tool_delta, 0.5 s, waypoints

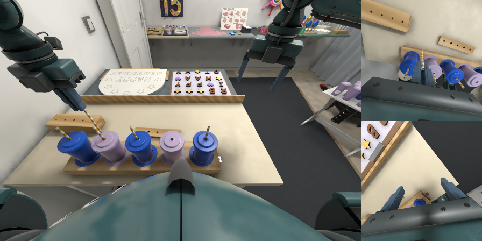R 249 212 362, -1 100 1, 86 1 -50, 94. L -291 227 259, 1 100 1, 100 -1 0, 6. Base. Head 0 48. Camera 1296, 0 74 67, 100 0 0

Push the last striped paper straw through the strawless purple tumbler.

R500500500 L497648404500499469502 B500500500 E501500
